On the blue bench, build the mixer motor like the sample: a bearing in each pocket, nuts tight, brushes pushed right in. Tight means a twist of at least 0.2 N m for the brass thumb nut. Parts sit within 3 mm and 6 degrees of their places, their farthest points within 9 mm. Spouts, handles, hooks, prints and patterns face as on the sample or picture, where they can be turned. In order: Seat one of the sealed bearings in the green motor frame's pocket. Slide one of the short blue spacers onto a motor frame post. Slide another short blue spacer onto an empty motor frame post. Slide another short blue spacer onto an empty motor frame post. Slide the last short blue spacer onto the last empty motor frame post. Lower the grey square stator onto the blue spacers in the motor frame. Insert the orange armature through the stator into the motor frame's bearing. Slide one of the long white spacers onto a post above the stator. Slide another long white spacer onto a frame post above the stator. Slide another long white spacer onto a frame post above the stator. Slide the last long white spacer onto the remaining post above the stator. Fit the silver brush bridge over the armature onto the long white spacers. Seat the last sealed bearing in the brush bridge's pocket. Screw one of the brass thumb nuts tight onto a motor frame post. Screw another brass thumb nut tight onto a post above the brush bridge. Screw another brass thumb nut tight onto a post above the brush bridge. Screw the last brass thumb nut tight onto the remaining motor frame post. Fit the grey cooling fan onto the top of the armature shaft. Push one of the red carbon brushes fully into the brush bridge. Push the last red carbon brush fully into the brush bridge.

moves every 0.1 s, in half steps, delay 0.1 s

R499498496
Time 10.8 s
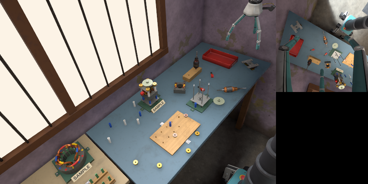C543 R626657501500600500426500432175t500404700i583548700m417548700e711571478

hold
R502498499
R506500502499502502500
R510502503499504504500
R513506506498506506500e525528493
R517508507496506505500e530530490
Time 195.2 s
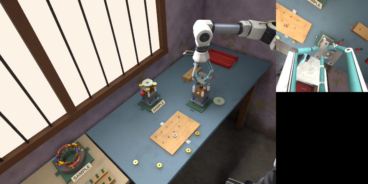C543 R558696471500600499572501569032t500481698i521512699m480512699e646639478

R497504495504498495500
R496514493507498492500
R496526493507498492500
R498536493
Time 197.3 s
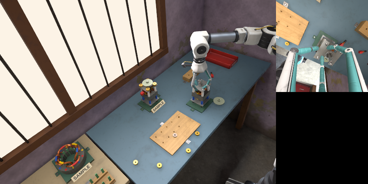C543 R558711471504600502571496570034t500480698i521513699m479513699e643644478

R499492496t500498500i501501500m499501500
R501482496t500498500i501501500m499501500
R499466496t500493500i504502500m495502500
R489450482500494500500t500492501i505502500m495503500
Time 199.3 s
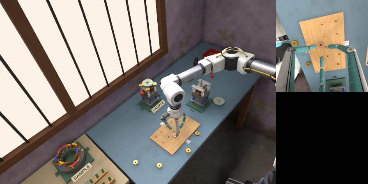C543 R516738417501600501494499600050t500468699i527516699m473516700e594657460

hold
hold
hold
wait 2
R501498498
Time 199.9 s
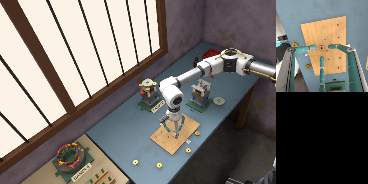C543 R515739416500600500492499600050t500468699i527516699m473516700e592658459

hold
hold
R501498498
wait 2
R499510496t500505500i496497500m504497500
R498522493498498499500
R498530493t500505500i496498500m504498500
R497526495t500501500i499499500
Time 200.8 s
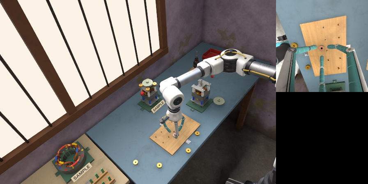C543 R515741415500600500492500600043t500472699i524514699m476513699e592659458

R499516496t500508498i490494497m510495497
Rt500502500i499499500m502499500
Rt500505499i494497499m507496499
Rt500497502i503502502m496502502
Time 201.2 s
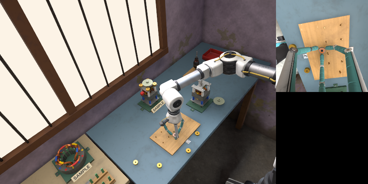C543 R514745415500600499491501600028t500479698i518510698m483510698e592662458

Rt500498501
Rt500501501i500500501m501500501
R501500498t500506500i496498500m504498500
Rm505497500
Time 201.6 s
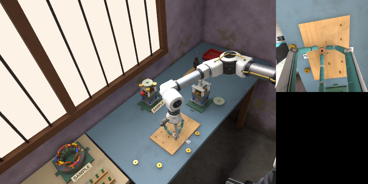C543 R514745415500600499491501600033t500477700i520511700m480511700e592662458

Rt500506500i496498500m504497500
Ri496498500m504498500
R499502498t500505498i494497498m506496498
R499498498t500510496i488493495m512493495
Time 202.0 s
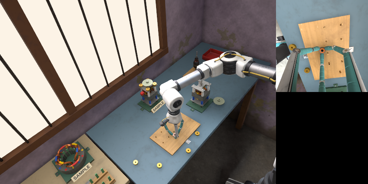C543 R515745415500600500491500600022t500484700i515509700m485509700e592662458

R501484498t500513495i484490493m517490493
R503464503500502500500
R517442520500504500500
R536426542500508500500i484491494
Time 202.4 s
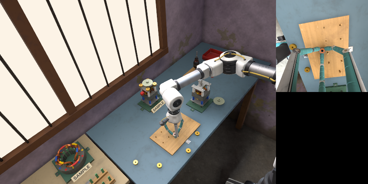C543 R515743415500600500492500600018t500486699i514508699m486508699e592661458

R557418569500512500500
R571416590501516498500
R579416598501516498500
R583416602501518498500
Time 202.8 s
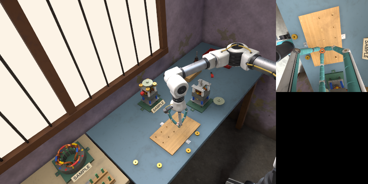C543 R523730426500600500498500600018t500486699i514508699m486508699e603654466

R583416602501518498500
R582414603500518500500
R583416602501518498500
R581414601501516498500
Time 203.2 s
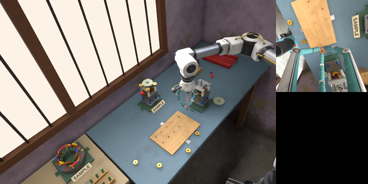C543 R537715444500600500509500600018t500486699i514508699m486508699e621647474

R581416601501518498500e597462516
R579420600501516498500
R577436594501516498500
R567456582501514498500
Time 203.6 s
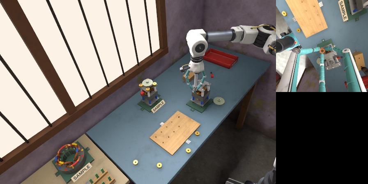C543 R552701463500600499519501598018t500486699i514508699m486508699e639640477

R552478563501512498500
R535492544502508501500
R519498520
hold
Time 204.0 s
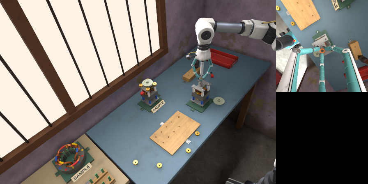C543 R562696475500600499526501596018t500486699i514508699m486508699e649639478

R501498498
R499498498501500498500
hold
hold
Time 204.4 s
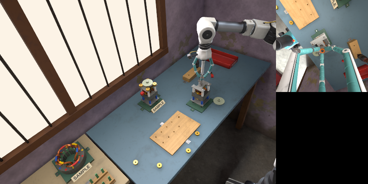C543 R563696477500600500527500596018t500486699i514508699m486508699e650639478

hold
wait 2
R500504494502502499500
R500510492505502497500
R498518491m517490493
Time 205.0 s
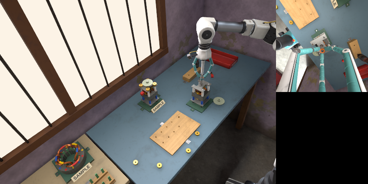C543 R563696477501600500527500596018t500486699i514508699m486508699e650639478

R500522494
R499530496
R501536496
R499536496
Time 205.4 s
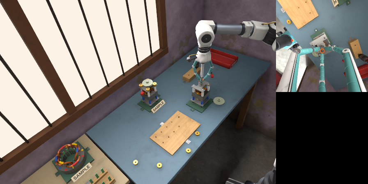C543 R563700476502600502528498596018t500486699i514508699m487508699e649641478

R499526498
R501514498
hold
R501500496
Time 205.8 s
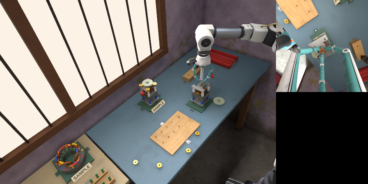C543 R563705476502600502528498596018t500486699i514508699m487508699e650643478

hold
R499498496
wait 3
R499498496
hold
hold
Rt500505498i492495497m508495497
R499496498t500501500i500500501m500500501
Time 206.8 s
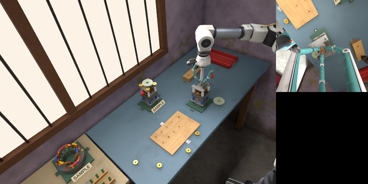C543 R563706476502600502528498596019t500485699i514508699m486508699e650643478

Rt500499500i501501500m499500500
Rt500499500i501501500m499501500
Rt500498499i501501499m499501499
Rt500499500
Rt500499500
Rt500499500m499500500
Rt500498501i501500501
Rm499500501
R501494496t500498501
R501488498499500502500m499500501
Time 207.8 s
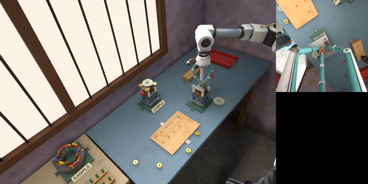C543 R563705476502600502528498596026t500481699i517510699m483510699e650643478

R501482498497500503500
R500480500i501500500
R501484498
R499488498499500502500
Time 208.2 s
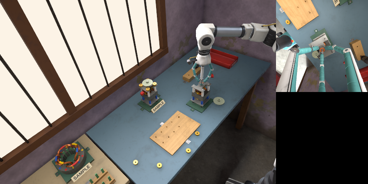C543 R563703476500600500528499596028t500480700i517510700m482510700e650643478

hold
hold
R501498498
hold
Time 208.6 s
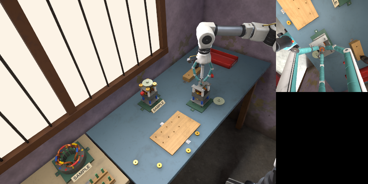C543 R563702476500600500528500596028t500480700i518510700m482510700e651642478

hold
hold
R501498496
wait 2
R501498498t500504500i495498500m505497500
hold
Rt500505500i495498500m505497500
Rt500505500i495497500m505498500
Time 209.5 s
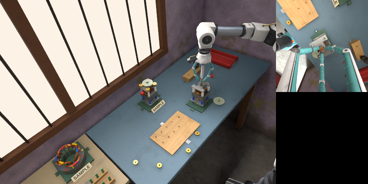C543 R563702476500600500528500596021t500483700i514509700m486508700e651642478

Rt500505500
hold
hold
hold
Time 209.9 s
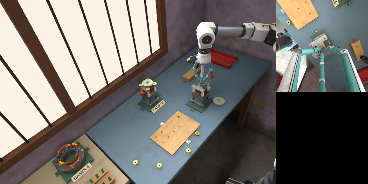C543 R563702476500600500528500596009t500489700i509506700m491506700e651642478

hold
R501504496
R501512496
R501518496
R499520498m499500500
R499526498
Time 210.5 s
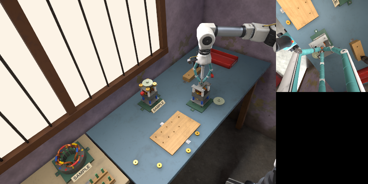C543 R563704476499600500528500596009t500489700i509506699m491506699e651643478

R501530498m498500500
R501532498t500501500
R501530498i502499502m498500502
Rt500501500
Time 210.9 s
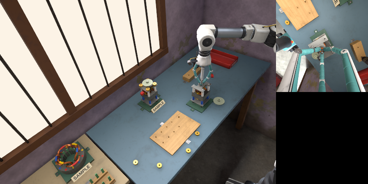C543 R563706476499600500528500596009t500489699i509506698m490506698e651644478

R500530500i503497503m498498503
hold
hold
Rt500500501i501499501m500500499
R501528498i502499501
